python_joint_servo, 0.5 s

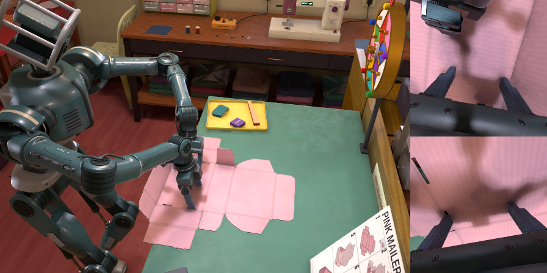R joints 91 22 -106 87 -101 70 -112, 532 -72 877, 22 0 -97, -1 100 0, 101. L joints 85 27 -97 92 -90 71 -27, 475 52 884, 1 -20 -98, -100 2 -1, 80. Torso joints 382. Base. Camera 765 -1011 1848, -16 78 -60, 98 20 -1
right.servo_j([1.585, 0.379, -1.844, 1.512, -1.756, 1.214, -1.955])
right.gripper.move(0.101)
left.servo_j([1.490, 0.477, -1.686, 1.606, -1.565, 1.241, -0.471])
left.gripper.move(0.080)
torso.move(0.382)
base.move(0.000, 0.000, 0.000)

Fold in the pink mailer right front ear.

right.servo_j([1.556, 0.366, -1.857, 1.479, -1.764, 1.191, -1.968])
right.gripper.move(0.102)
left.servo_j([1.455, 0.459, -1.724, 1.565, -1.587, 1.186, -0.480])
torso.move(0.381)
